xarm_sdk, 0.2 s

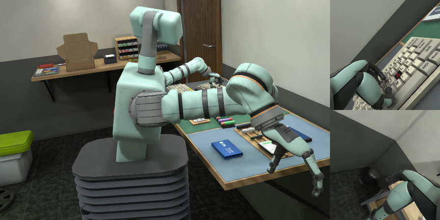R 379 -589 1053, 0 0 -100, 60 -80 0, 81, tips 13 -10 103, 18 89 104, 3 90 105. L 447 712 854, 11 5 -99, -92 -38 -12, 12, tips 14 -22 90, 14 -57 91, 5 -37 62. Base. Camera 151 -1114 1413, -2 94 -35, 100 -1 -9
right.set_servo_cartesian([379.1, -589.5, 1052.8, 179.9, -0.1, 36.6])
right.set_gripper_position(850)
right.move_thumb(12.7, -10.3, 103.3)
right.move_index(17.8, 89.0, 104.3)
right.move_middle(3.4, 89.6, 105.3)
left.set_servo_cartesian([447.2, 712.4, 853.9, -173.2, 0.1, -67.4])
left.set_gripper_position(125)
left.move_thumb(14.2, -22.2, 90.3)
left.move_index(14.5, -56.8, 91.5)
left.move_middle(5.3, -36.5, 62.4)
base.move(0.0, 0.0, 0.0)

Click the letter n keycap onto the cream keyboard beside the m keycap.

right.set_servo_cartesian([379.7, -589.4, 1052.6, 179.9, -0.1, 36.6])
right.move_thumb(12.6, -10.3, 103.3)
left.set_servo_cartesian([454.1, 713.6, 850.5, -171.1, 0.1, -67.5])
left.set_gripper_position(132)
left.move_thumb(14.3, -22.4, 90.4)
left.move_index(14.3, -56.0, 91.4)
left.move_middle(5.3, -36.5, 62.5)
